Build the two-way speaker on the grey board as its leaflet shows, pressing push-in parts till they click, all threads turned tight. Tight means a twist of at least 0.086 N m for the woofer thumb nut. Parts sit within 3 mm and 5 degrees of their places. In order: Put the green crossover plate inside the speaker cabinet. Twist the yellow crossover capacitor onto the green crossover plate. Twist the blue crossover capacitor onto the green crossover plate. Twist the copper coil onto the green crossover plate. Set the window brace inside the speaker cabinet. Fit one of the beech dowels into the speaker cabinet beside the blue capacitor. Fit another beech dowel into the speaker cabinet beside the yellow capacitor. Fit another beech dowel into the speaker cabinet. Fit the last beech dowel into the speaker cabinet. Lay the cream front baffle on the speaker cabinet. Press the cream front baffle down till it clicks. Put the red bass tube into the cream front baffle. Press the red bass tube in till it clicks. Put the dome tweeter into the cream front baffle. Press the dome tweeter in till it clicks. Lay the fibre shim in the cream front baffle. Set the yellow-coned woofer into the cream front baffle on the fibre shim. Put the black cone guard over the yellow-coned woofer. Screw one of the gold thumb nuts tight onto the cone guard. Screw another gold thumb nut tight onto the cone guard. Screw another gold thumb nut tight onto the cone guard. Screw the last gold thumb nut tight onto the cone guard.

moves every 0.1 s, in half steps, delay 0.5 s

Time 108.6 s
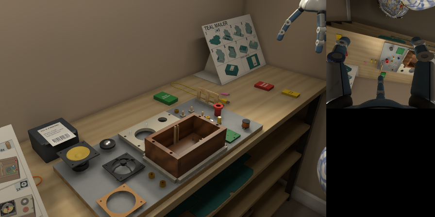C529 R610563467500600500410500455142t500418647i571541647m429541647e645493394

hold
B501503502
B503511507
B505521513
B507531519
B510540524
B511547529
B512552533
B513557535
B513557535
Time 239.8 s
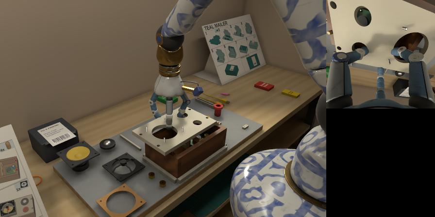C529 R504614436500600500413500451056t500462646i530517646m469518646e541497389

R507504502
hold
hold
hold
R500500500
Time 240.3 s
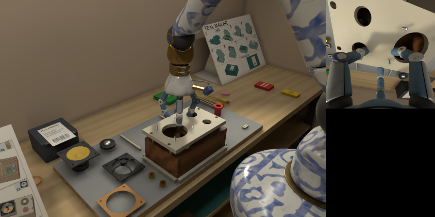C529 R511615437500600499412500452056t500462646i530517646m469518646e544496390

R502502500
R502504500m527487489
R500504500
R500504500
R500506500
R500508500
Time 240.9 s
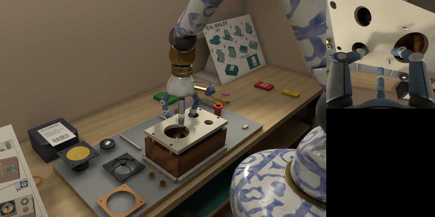C529 R512616438500600499412500452056t500462646i530517646m469518646e544496390

R500508500
hold
R502500500
hold
Ri474485488
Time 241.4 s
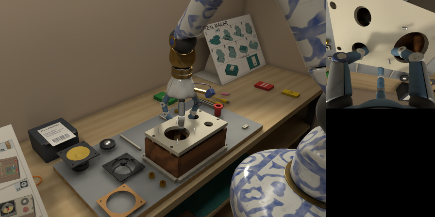C529 R512618438500600499412500452057t500462646i530517646m469519646e543497391

hold
R500500500t500511498i486492496m514493496
Rt500499500i499500500m501500500
Ri501500500m499500500
Rt500499500i501501500m499501500
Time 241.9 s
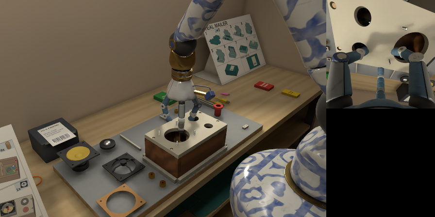C529 R512619438500600499412500452057t500462646i530518646m469519646e543497392

Rt500499500i501501500m499501500
Rt500498500i502501500m498501500
Rt500495500i506503500m495503500
Rm495502500
Rt500498500i504502500m497501500
Rt500501500
R500496500t500501500
R500490500
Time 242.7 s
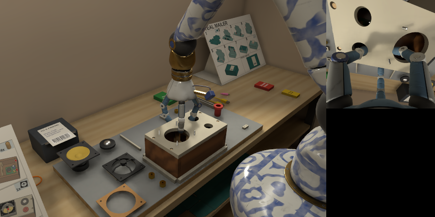C529 R512619438500600499412500452064t500458646i533520647m466520646e543497392

R500478500
R500466500
R500464500t500502500i497498500m502498500
R500472500502500500500t500509499i488493498m511493498
R501482498t500505500i496498500m504498500
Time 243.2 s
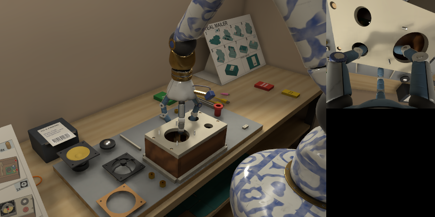C529 R512619438500600499412500452071t500456646i537522647m463522646e543497392

R503492495t500505499i495497499m506497499
R507498494t500510498i489493497m511494497
R508500492t500501500i498499500m502499500
R510500489t500506499i492495498m507496498
R510500489t500498501i504502502m496502502
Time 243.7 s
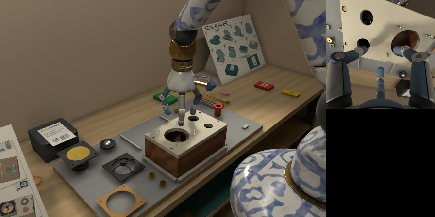C529 R512611438500600500412500452065t500459646i534520646m465520646e546494388

R512500489i500500501m499501501
R513500486t500506499i493496498m507496499
R511500487t500503501i499499501m502499501
R510500489t500503501i500500501
R510508491t500502502i501501502m500500502e499498494
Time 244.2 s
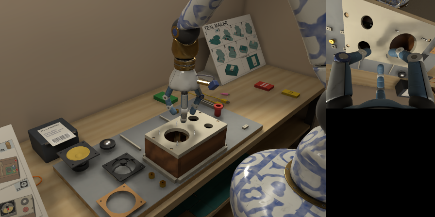C529 R514610436500600500412500452044t500468645i524514645m475514644e548492387

R510524491t500502500i501501500m499500500e488504501
R506528492t500506498i492495497m508496497
R505514495t500503500i498499500m502499500
Rt500503499i497498499m504498499
Rt500510496i489494495m512493495
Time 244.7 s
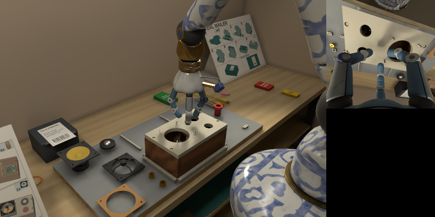C529 R517610432500600500412500452040t500470646i524514646m476514646e550491385

R500500500t500503501i498499501m502499501
Rt500501502m500500502
Rt500496502i504502503m496502503
Rt500506498i492495497m508495497
Rt500501500i500500501m499500500
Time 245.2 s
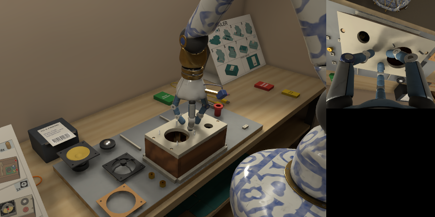C529 R518615431500600500412500452032t500475646i520512646m480512646e548492385

R500502500m498501501
R500504500
R500508500
R500510500i501501500
R500510500
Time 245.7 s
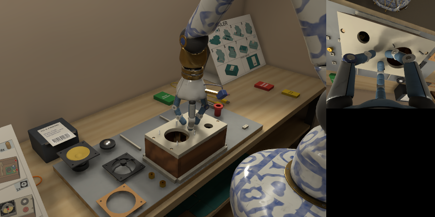C529 R518615431500600500412500452023t500479646i516509646m484509646e548492385

R500512500i501501500
R500516500
R502518500t500499501i502501501
Rm499501501
R500518500t500498501
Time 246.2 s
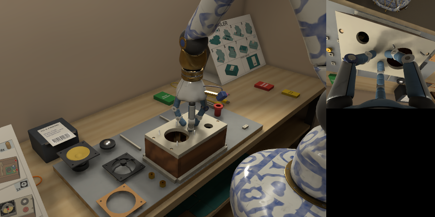C529 R518616431500600500412500452024t500480646i517510646m483510646e547492386

hold
Rm499500502
Rt500499501i501500501m500500501
Rt500504499i494496498m506496498
Rt500510496i488493494m512493494
R502510500t500512495i485491492m515491492
